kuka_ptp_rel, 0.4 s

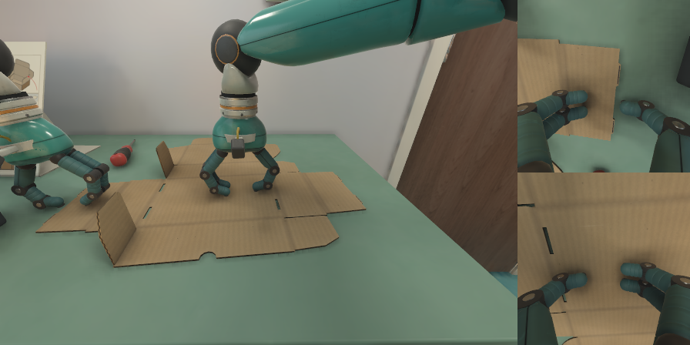R joints 95 31 -80 75 83 -78 -24, 528 -17 2, 0 1 -100, 2 100 1, 42, tips 0 -30 129, 12 29 130, -12 29 130. L joints 73 66 -62 88 89 -74 -55, 521 273 3, -2 -16 -99, 2 99 -16, 40, tips 0 29 128, 12 -28 130, -12 -28 130. Torso joints 435. Base. Head -7 28. Camera 192 -11 220, 88 -10 -47, -12 -99 0

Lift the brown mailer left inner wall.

R: PTP_REL {A1 -0.01, A2 0.05, A3 -0.01, A4 0.12, A5 -0.02, A6 0.01, A7 0.07}
R: GRIP(51.6)
L: PTP_REL {A1 0.71, A2 -0.35, A3 0.44, A4 1.04, A5 0.21, A6 -0.64, A7 1.52}
L: GRIP(41.0)
